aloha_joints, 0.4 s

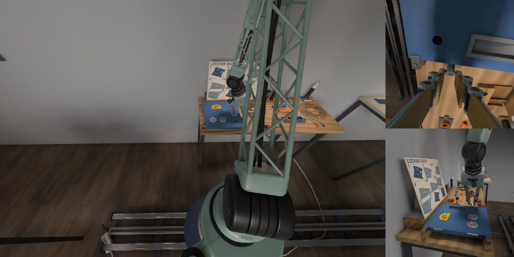R joints 36 43 122 -69 28 -33, 479 -511 77, -21 -40 -89, 89 -46 0, 24. Torso joints 149. Base. Camera 47 174 774, 56 -30 -77, -47 -88 0
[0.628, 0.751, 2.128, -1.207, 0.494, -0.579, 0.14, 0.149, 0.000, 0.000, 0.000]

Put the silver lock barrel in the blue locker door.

[0.742, 0.721, 2.091, -0.706, 0.347, -1.170, 0.13, 0.149, 0.000, 0.000, 0.000]
